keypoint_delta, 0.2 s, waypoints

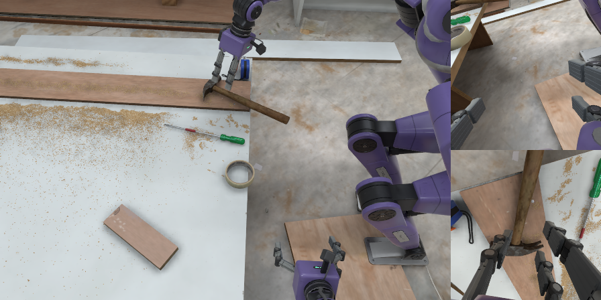R 9 776 872, -24 96 -14, -50 -25 -83, 46. L 215 880 321, 2 56 83, 100 3 -5, 128. Camera 1194, 0 81 59, 100 -1 0

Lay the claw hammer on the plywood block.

R524505508470496477474479482
